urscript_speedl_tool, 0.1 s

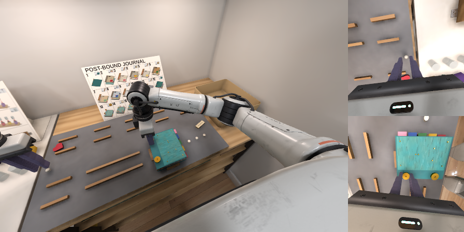R -108 470 292, -1 100 1, 26 1 -97, 24. L -528 468 169, 0 100 0, -92 0 -40, 25. Base. Camera 527, 0 73 69, 100 0 0

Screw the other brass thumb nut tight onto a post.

speedl(in_tool([0.000, 0.000, 0.000, 0.00, 0.00, 0.00]), a=5) # right
rq_move(226) # right
speedl(in_tool([0.002, -0.001, 0.081, 0.00, 0.00, 0.00]), a=5) # left
rq_move(205) # left
set_base([0.000, 0.000, 0.00])
